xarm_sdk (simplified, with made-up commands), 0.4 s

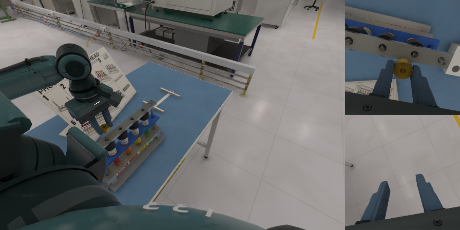R 432 -398 304, 49 -9 -86, -18 -98 0, 42. L 236 408 240, 1 0 -100, -100 0 -1, 27. Base. Head 36 45. Camera 95 48 610, 58 42 -70, 59 -81 0
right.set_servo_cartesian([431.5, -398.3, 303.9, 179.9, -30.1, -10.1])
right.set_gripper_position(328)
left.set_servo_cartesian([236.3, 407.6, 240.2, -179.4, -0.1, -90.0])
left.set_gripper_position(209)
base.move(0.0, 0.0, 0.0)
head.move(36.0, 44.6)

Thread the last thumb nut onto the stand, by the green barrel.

right.set_servo_cartesian([431.4, -398.4, 304.1, 180.0, -30.1, -10.1])
left.set_servo_cartesian([289.3, 317.8, 270.9, -179.2, -0.5, -90.0])
left.set_gripper_position(2)
